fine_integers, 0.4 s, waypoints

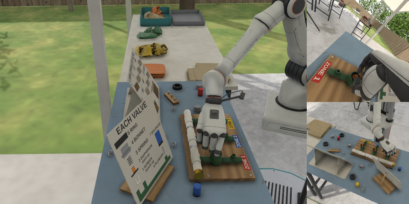R 338 485 924, -1 7 -100, -23 97 7, 6, tips 24 46 154, 25 87 157, 9 61 105, -14 57 93, -30 56 85. Base. Camera 192 1454 1723, 34 -79 -51, -92 -38 -1
33817,48530,92407,3640,-31126,-1125,648,2414,4648,15422,2523,8726,15657,879,6125,10469,-1391,5740,9334,-2996,5555,8487,0,0,0

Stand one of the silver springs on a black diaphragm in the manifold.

33794,48448,94783,3642,-31126,-1127,656,2428,4676,15466,2528,8707,15640,876,6157,10437,-1400,5746,9353,-2998,5575,8434,0,0,0
